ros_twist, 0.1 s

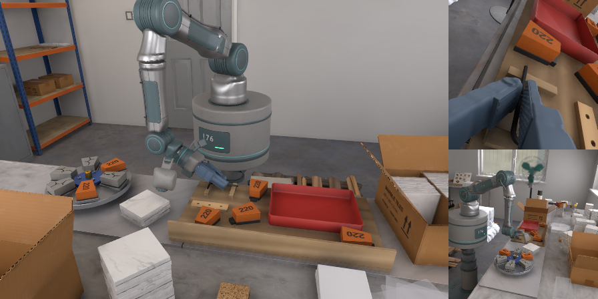R 405 182 828, -16 86 -49, 93 30 21, 4. Base. Camera 1157 610 1353, -79 -44 -42, -49 87 -1

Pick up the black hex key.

twist: {linear: {x: 0.003, y: 0.006, z: 0.020}, angular: {x: 0.00, y: 0.00, z: 0.00}}
gripper: {position: 0.000}
cmd_vel: {linear: {x: 0.000, y: 0.000}, angular: {z: 0.00}}
